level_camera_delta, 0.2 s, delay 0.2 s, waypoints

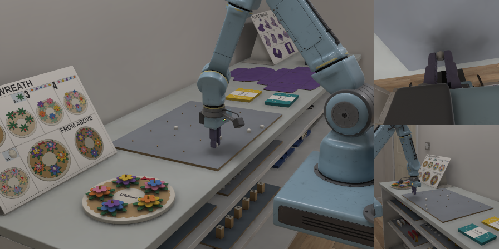R 68 520 1278, 0 100 0, 52 0 85, 13. Base. Camera 563, -1 34 94, 100 3 0

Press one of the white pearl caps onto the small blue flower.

R452469434499492500488 B500500500
